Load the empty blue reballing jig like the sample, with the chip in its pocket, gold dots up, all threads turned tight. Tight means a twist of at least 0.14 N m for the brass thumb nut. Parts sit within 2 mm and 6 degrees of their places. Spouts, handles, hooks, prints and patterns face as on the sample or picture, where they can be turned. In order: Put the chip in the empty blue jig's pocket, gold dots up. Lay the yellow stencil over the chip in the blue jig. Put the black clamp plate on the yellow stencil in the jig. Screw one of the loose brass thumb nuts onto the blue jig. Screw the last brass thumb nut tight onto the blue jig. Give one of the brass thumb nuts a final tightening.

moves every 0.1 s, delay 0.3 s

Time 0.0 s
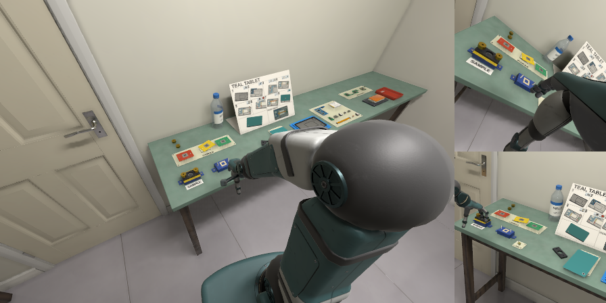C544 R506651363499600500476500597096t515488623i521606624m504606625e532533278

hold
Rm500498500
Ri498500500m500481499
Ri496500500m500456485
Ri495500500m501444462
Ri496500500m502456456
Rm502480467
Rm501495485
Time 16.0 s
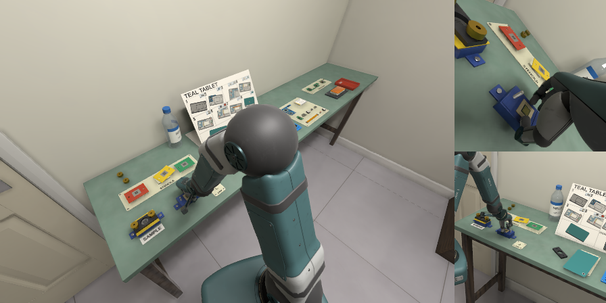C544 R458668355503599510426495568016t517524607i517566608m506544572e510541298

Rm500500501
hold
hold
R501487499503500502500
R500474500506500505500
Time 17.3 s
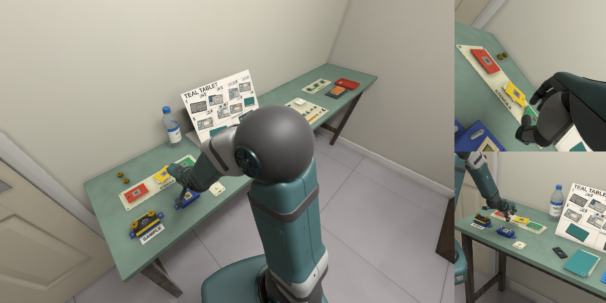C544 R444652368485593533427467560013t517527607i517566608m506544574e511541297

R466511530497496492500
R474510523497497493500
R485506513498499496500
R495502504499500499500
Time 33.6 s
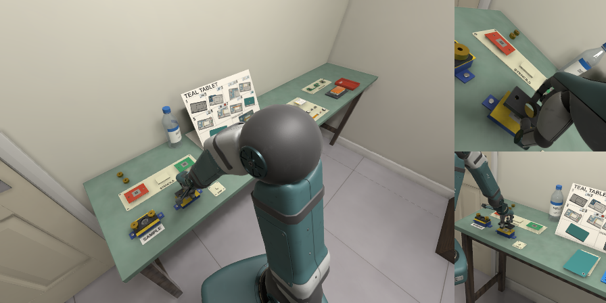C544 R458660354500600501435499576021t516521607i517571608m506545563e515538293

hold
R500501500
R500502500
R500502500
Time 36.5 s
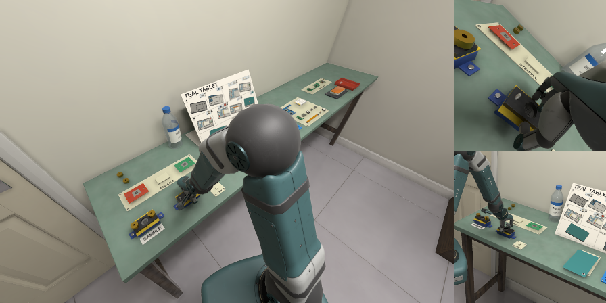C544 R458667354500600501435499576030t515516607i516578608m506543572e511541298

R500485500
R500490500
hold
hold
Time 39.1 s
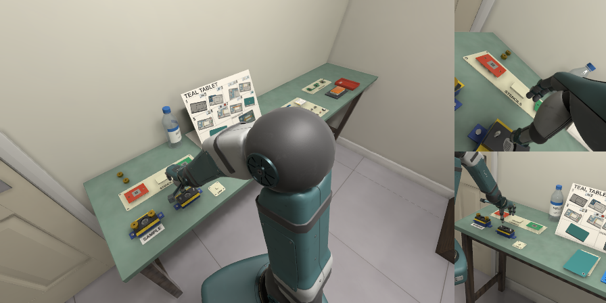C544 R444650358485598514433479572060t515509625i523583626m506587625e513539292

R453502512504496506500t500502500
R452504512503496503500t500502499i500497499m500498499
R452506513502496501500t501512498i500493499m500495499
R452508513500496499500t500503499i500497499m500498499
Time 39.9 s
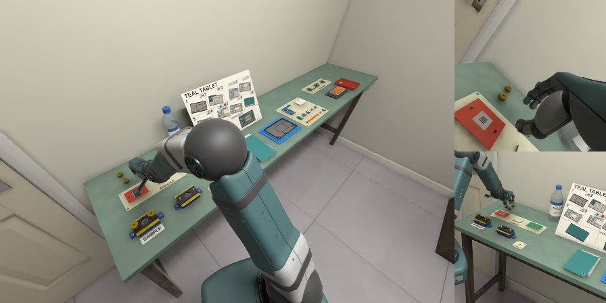C544 R403652370472594521428465560028t515526623i523568625m506570625e490554305

R471508508498498496500
R484504504499499498500
hold
hold
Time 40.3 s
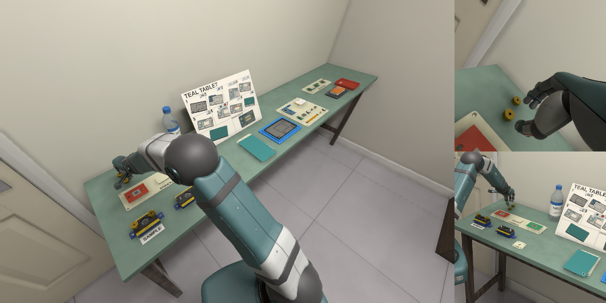C544 R386656375479597515422475558034t515523624i523571626m506572626e480566310

hold
R498509501496500494500
R497519502492500488500
R497523502491500487500
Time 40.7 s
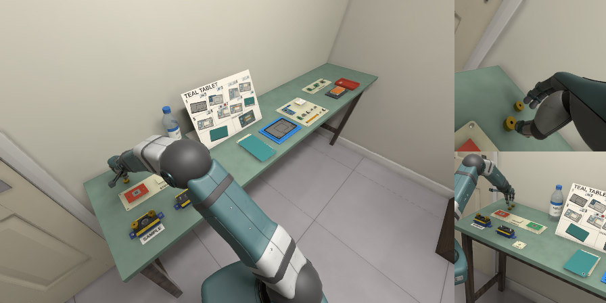C544 R383657376480597514422476557034t515522624i523571626m506572626e479567311

R499521502492500490500
R500517501496500494500
R500514500
R500508500
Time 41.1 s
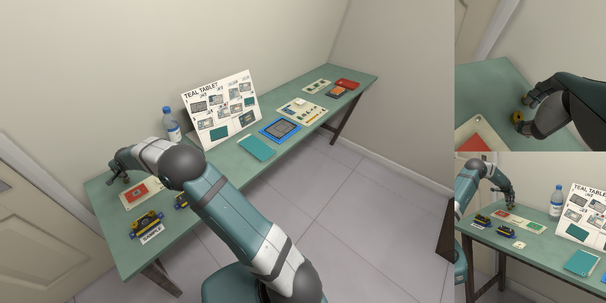C544 R383665376495600503419494559034t515522624i523571626m506572626e474576314

hold
hold
Rt500505500i500493499m500494499
hold
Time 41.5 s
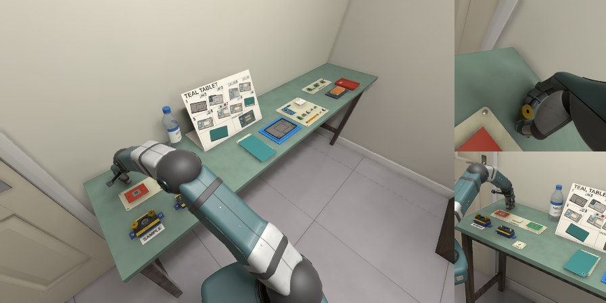C544 R383670376499600501419498559034t515522624i523571626m506572626e473579315

Rt500505500m500495500
Rt500504500i500496500m500496500
Rt500504500i500496500m500496500
Rt500499500i500501500m500495500
Rm500495500
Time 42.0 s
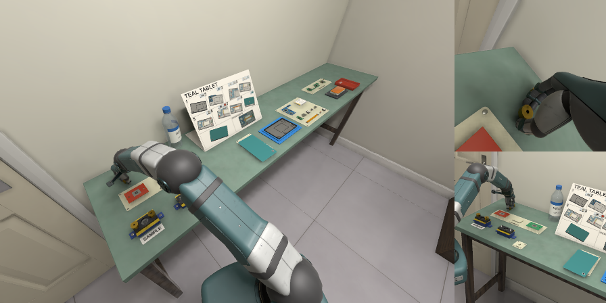C544 R383670376499600501419498559024t515527624i523565625m506566625e473578315

Rt500503500i500499500m500500499
Rt500507499i500497500
hold
Rt500505499m500499500
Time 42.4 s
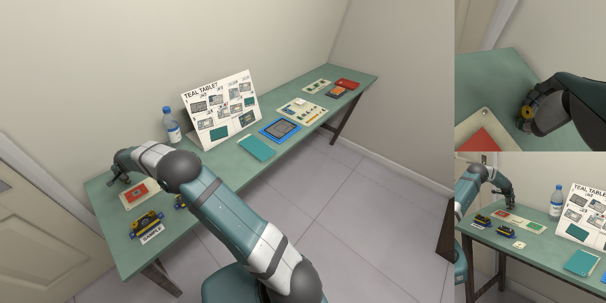C544 R383670376498600501419498559023t515526625i523565625m506562625e473578315

Ri500497499m500497500
hold
hold
R500491500
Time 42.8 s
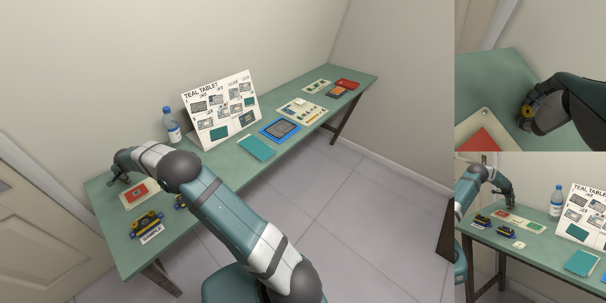C544 R383670376498600501419498559020t515529624i524564626m506564625e473578315

R501482500501500502500
R503472499502501504500
R508467498503501505500
R524472495504502506500
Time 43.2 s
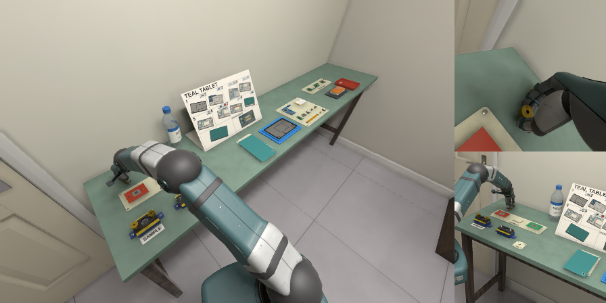C544 R383667376498600502419498559020t515528625i524564625m506564625e474576314

R540482492505504508500
R550490489504505508500
R553494488504505507500t501505499
R555497489504505506500
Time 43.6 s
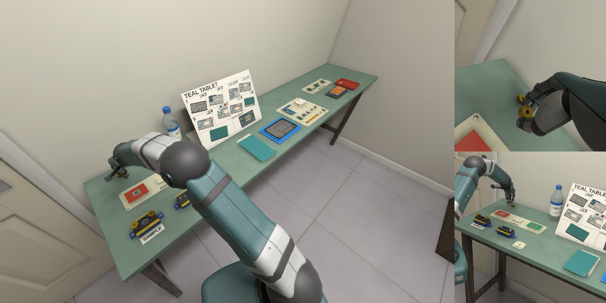C544 R390656375490599507421488560020t515528625i524564625m506564625e483562309

R555497489503506505500
R555497490502506503500
R554498490500506501500
R553498490498506498500
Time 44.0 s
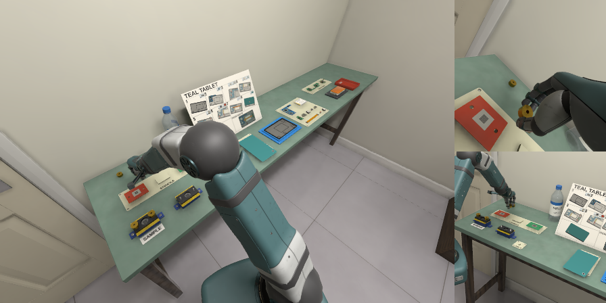C544 R412653370479597515428475565020t516528625i524564625m506563625e497549303

R553498491496506495500
R553498491493506492500
R553498492491506490500
R551498492491506489500
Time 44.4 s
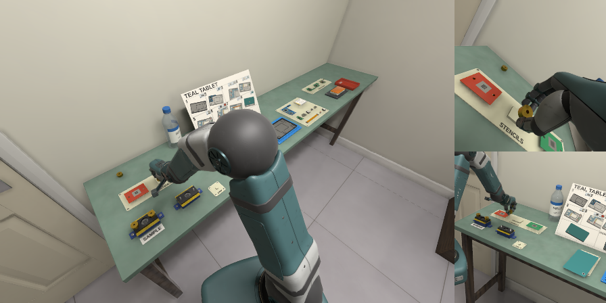C544 R434652365480597516435474571020t516528625i524564625m506563625e509541296

R547501493491505490500
R533510496493504493500
R517517499496502496500
R507514501
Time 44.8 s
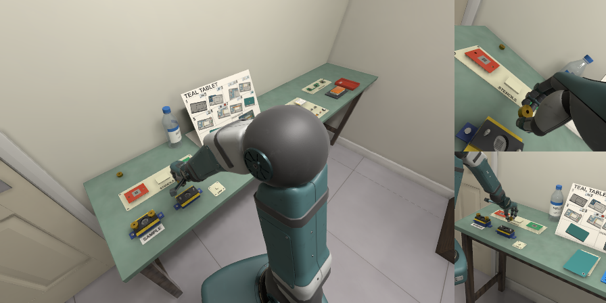C544 R456651360493600506439491579020t516528625i524564625m506563625e519537289

hold
R502500501500500499500
hold
hold
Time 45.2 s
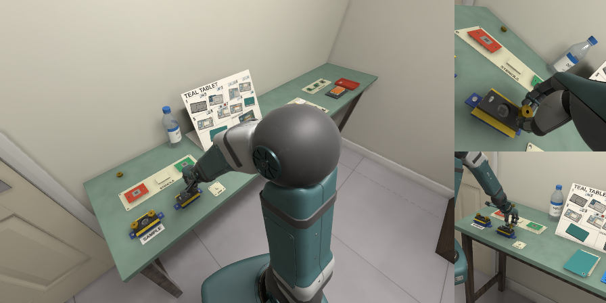C545 R463656359498600502441498581020t516528625i524564625m506563625e519537291

R500502500500499499500
R500504499500498498500
R500506500500498498500
R500507500500500500500
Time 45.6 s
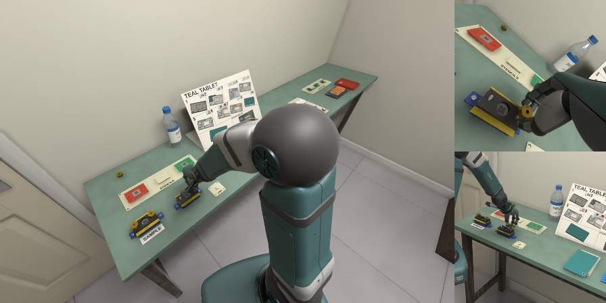C544 R464656360499600501441498580020t516528625i524564625m506563625e518537292

R500506500498505503500
R501504500496510506500
R501502501495513508500
R501502501495514508500
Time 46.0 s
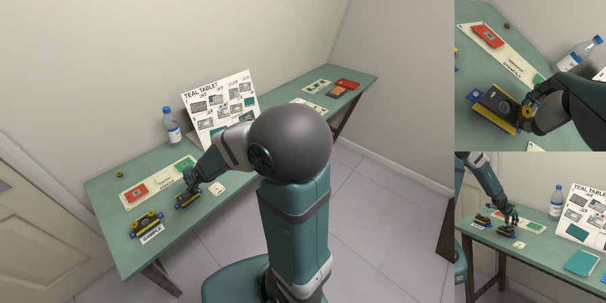C544 R464659359500600501440499580020t516528625i524564625m506563625e517538294

R501502501497509505500
R501501501499503502500
R500501500
hold
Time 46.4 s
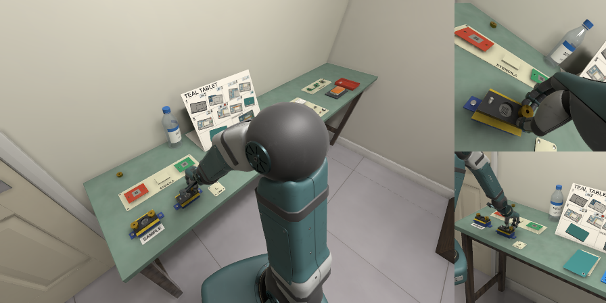C544 R463659360490599495454499589020t515528625i524563625m506563625e517538294

Rt500504499
R500501499t500501500i500499500m500499500
R503501498t500499500i500501500m500501500
R513501500502498497500t500497500i500503500m500503500
R521502505503496494500t500496500i500503500m500503500
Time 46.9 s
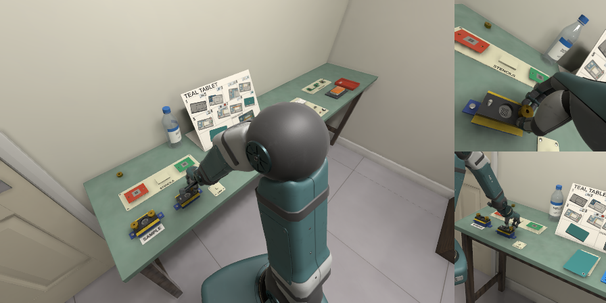C544 R463659359488599495456499590020t515528625i524563625m506563625e517538294

R510501514504492492500t500497500
R490500518505488493500
R471500502504487495500m500501500
R465500480501487498500t500501500m500501500
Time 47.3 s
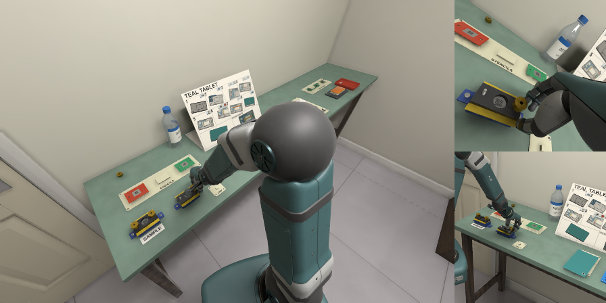C544 R468660362495600498451499587027t515525625i525568626m506566625e518538295

R482499470500492500500m500501500
R504500475t509510500
R527501497500505501500t503504500
R536500519500511501500t500501500i499500500
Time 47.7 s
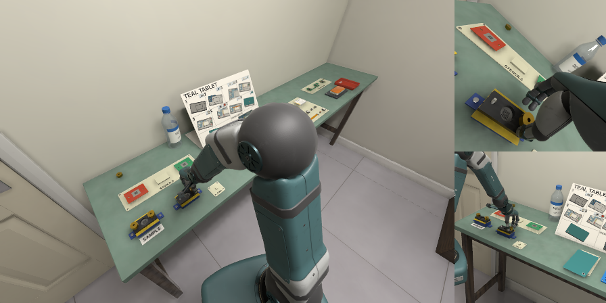C544 R459660358500600501437499577030t513522625i524568626m507567625e515539294

R520501528m499493498
R496501524
R474500504500495500500
R466500481500490500500
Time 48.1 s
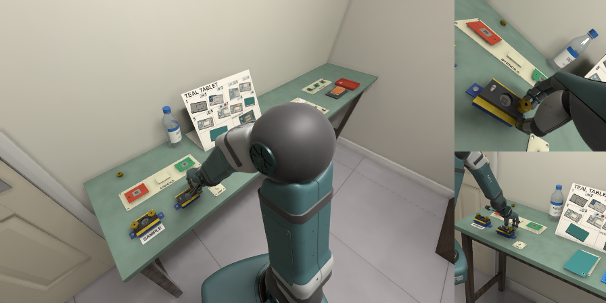C544 R468660361499600501444498583028t515526625i524570626m507569625e518538294

R482499471500492500500t506503500
R505500476t509510499
R528500497500505501500t503504499
R536499519500511501500t500501500
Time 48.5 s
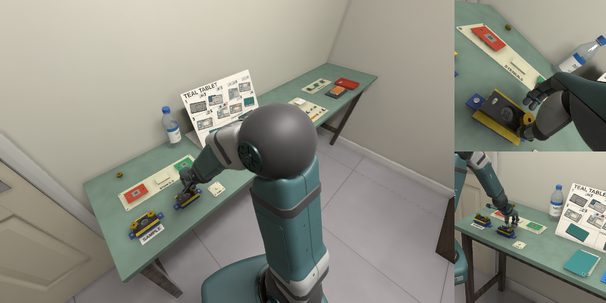C544 R459660358499600501437499577030t513522625i524568626m506568625e515539295

R519501528499508500500
R496501525t499499500
R474500505500495500500
R466501481500490500500
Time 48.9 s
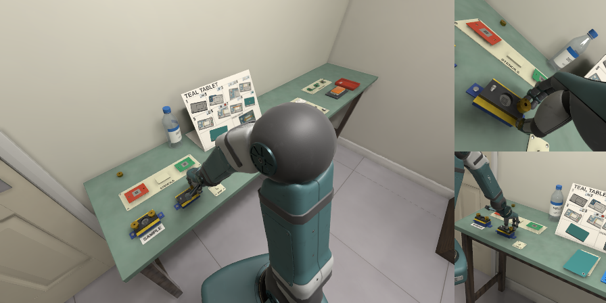C544 R468660360499600501444498583029t516526624i524572626m507569625e518538293

R482500470501492500500
R505500475t510510500
R528500497500505500500t503504500
R536499520500511501500
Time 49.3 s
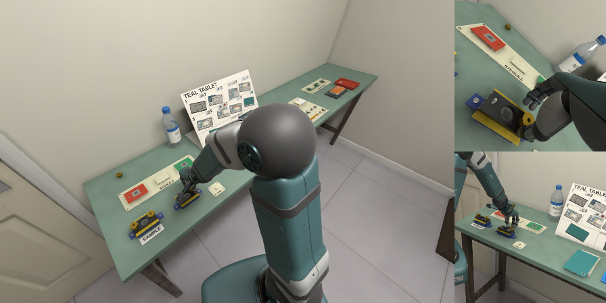C544 R459660358499600501437498577030t513522624i524568626m506568625e515539295

R519501528499509500500t499500500
R496501524499502499500
R474500504500495499500
R466500481500490500500
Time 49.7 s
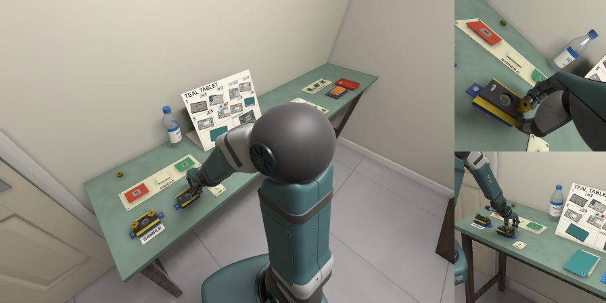C544 R468660361499600501445498583028t516526624i524570626m506568625e518538294

R482500471t506502500
R504500476t510510500
R527500497500505500500t503504500
R536499519500510500500t500501500
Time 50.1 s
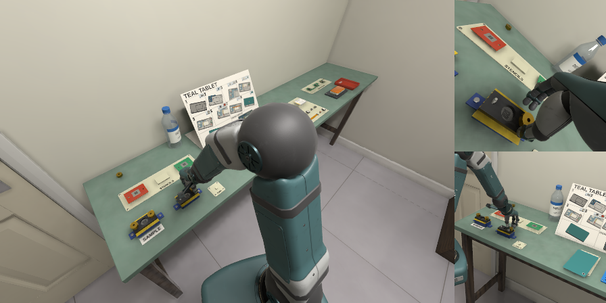C544 R459660358499600501437499578030t513523625i524568626m506568625e515539295

R520501528500508500500
R496501525500502500500
R474500504500495500500
R466500481500490500500
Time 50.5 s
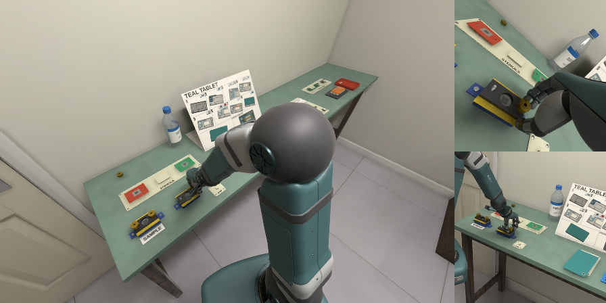C544 R468660361499600501444498583028t516526625i524570626m506568625e518538294

R482500470500492500500
R505500476500498500500t510510499
R527501498500506500500t503504499
R536499519500511501500t501501500
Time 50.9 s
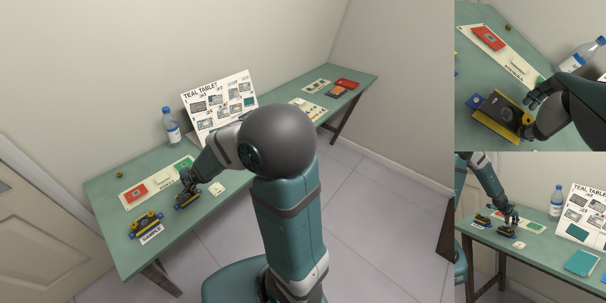C544 R459660358499600502437498577030t513522625i524568626m506568625e515539295

R520501528t499499500
R498501526
R474500505500495500500
R465500481500490500500
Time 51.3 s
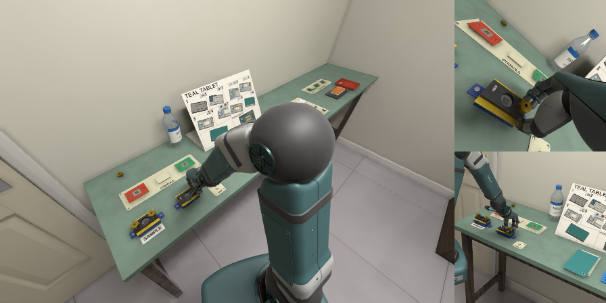C544 R468660361499600501444498583028t516526624i524570626m506569625e518538294

R482499470500492500500
R505499475t514510501
R528500497500506500500t505505500
R536500520500511501500t501502500
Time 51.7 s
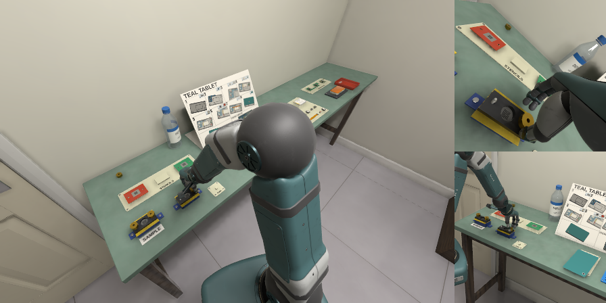C544 R458660357499600501437498577031t512521624i524568626m506568625e514539294

R520501529499508500500t499500500
R498501525
R475500504500495500500
R465500481501490500500
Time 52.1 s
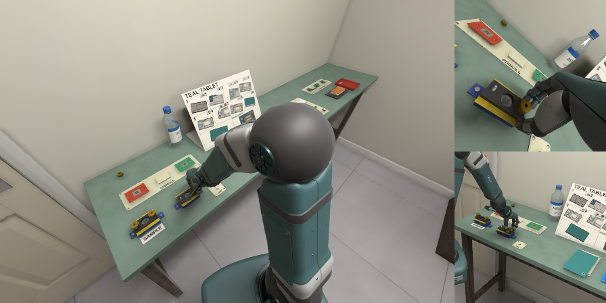C544 R468660361499600501444498583028t516526624i524570626m506569625e518538294

R482500471501492500500t506502500
R504500475500498500500t515509500
R527500497500506500500t506505499
R536499520500511501500t501501500
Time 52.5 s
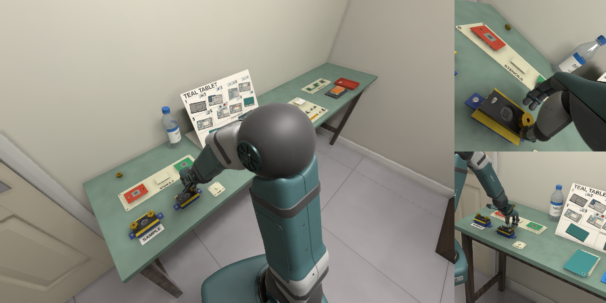C544 R458660357499600502436498577031t511522625i524568626m506568625e514539294

R520501529499508500500
R497501525t498499500
R475500504500495500500t499500500
R466500481500490500500
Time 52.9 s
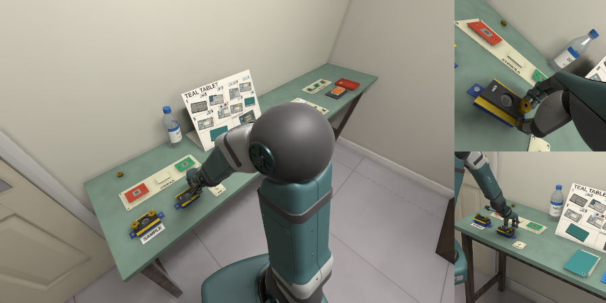C544 R468660362499600501444498583028t516526624i524570626m506569625e517538295

R484500469501492500500
R507499472t514509500
R529500495500505500500t505505500
R536500519499511500500t501501500
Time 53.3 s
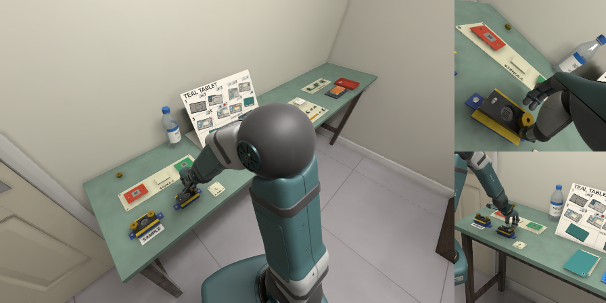C544 R459660357499600502437498577031t512522625i524568626m506568625e515539294

R520502530499509500500t499500500m498490498
R499501529499503500500m499491498
R475500508500496500500i499495499m500498500
R465500482500490500500i500499500
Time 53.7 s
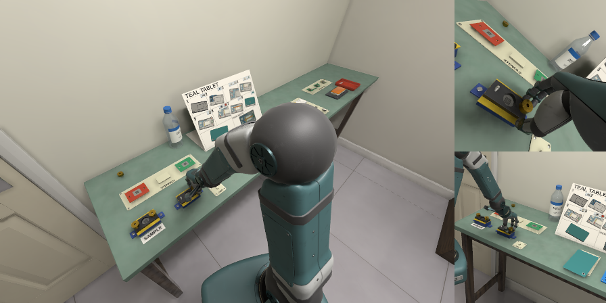C544 R468660361499600501444498583029t516526624i525572626m507569625e518538294

R483500469500492500500m500501500
R507500471t516507501m500501500
R528500494500505500500t508505500
R536499519500511501500t502501500
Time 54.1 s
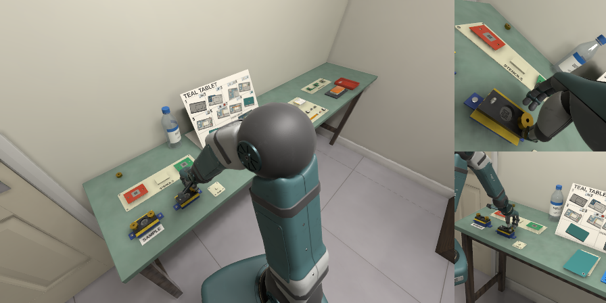C545 R458660358499600501437499578033t504519624i524567625m507567625e514539295

R521501530499509500500m498490498
R499502529499503499500t499499500m499491497
R475500508500495500500i498495499m500498499
R464500484500491500500t499500500i500499499
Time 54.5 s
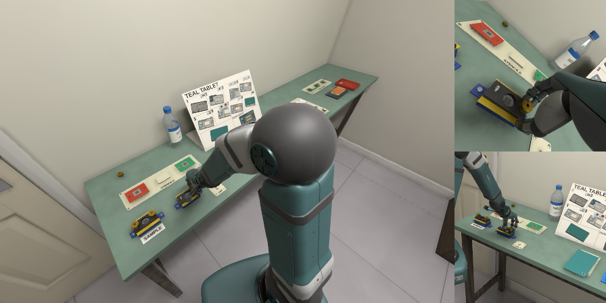C544 R468660361499600501444498583029t516526624i525572626m507569626e518538294

R474500481500492500500m500501501
R487499492t516509501m500501501
R495500499t510510499
R500500501t502503500
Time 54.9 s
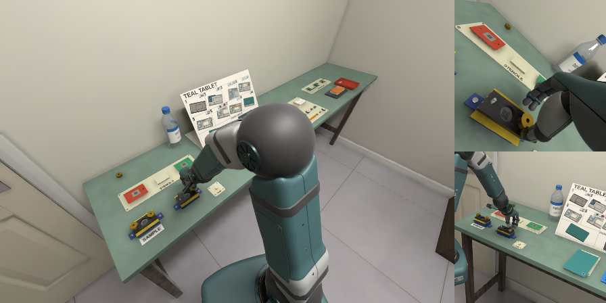C544 R458661359500600501437499578035t504517624i524567625m507567625e514540296

R502500498t499500500
R508500489
R515499482501499500500
R517499495503496497500
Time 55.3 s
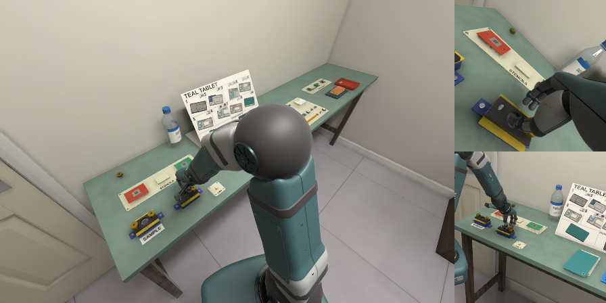C544 R457660359499600501436499577026t517527624i524568625m507568625e513540296

R513500514506493494500t499499500
R507502515507490492500
R504501506507488493500m499498499
R501499499507488493500
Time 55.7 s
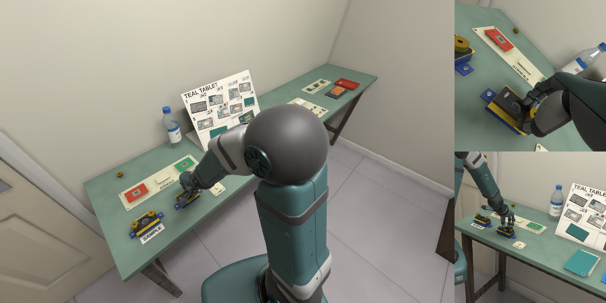C544 R463660358503600506432498573027t516526624i524568625m507570626e516538294

R500500499507488494500
Ri500499500
R500500499501497499500
Ri499498500
